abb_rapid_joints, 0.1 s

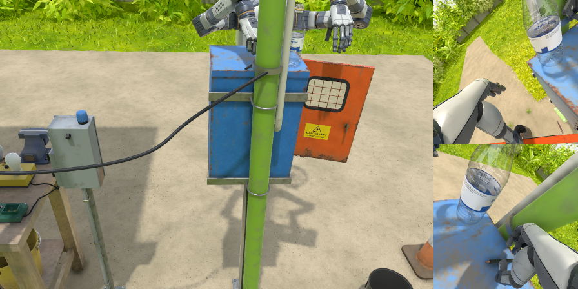R joints 98 28 -56 69 -105 91 -169, 557 -113 1551, 0 1 -100, 89 46 0, 18, tips 17 23 107, 17 70 108, 6 44 74, -10 41 66, -21 39 60. L joints 109 48 -66 98 79 -102 47, 465 186 1575, 0 0 -100, -100 0 0, 96, tips 15 12 123, 21 -106 124, 4 -106 125, -13 -107 122, -28 -104 102. Torso joints 944. Camera 1777 -324 2029, -82 5 -57, 4 100 3
T_ROB_R: MoveAbsJ [97.9,28.1,-56.0,69.5,-105.3,91.2,-169.0], vmax, fine, tool0;
T_ROB_R: g_MoveTo 18.3;
T_ROB_R: Set_thumb [16.7,23.5,106.5];
T_ROB_R: Set_index [17.0,69.9,107.6];
T_ROB_R: Set_middle [5.9,43.7,74.1];
T_ROB_R: Set_ring [-9.8,40.6,66.2];
T_ROB_R: Set_little [-21.4,39.0,59.7];
T_ROB_L: MoveAbsJ [108.9,47.8,-65.7,98.4,79.4,-102.1,46.9], vmax, fine, tool0;
T_ROB_L: g_MoveTo 96.0;
T_ROB_L: Set_thumb [15.0,12.0,123.1];
T_ROB_L: Set_index [21.1,-105.6,124.2];
T_ROB_L: Set_middle [4.0,-106.2,125.3];
T_ROB_L: Set_ring [-12.6,-106.9,121.5];
T_ROB_L: Set_little [-28.2,-104.4,102.2];
Set_torso [943.9];

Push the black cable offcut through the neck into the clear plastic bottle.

T_ROB_R: MoveAbsJ [95.8,30.0,-56.0,73.1,-105.5,90.6,-166.7], vmax, fine, tool0;
T_ROB_R: g_MoveTo 19.3;
T_ROB_R: Set_thumb [16.5,22.9,106.1];
T_ROB_R: Set_index [16.9,71.8,107.6];
T_ROB_R: Set_middle [5.9,43.7,74.3];
T_ROB_R: Set_ring [-10.6,40.4,65.9];
T_ROB_R: Set_little [-20.9,39.0,60.2];
T_ROB_L: MoveAbsJ [108.9,47.7,-65.7,98.2,79.4,-102.1,46.8], vmax, fine, tool0;
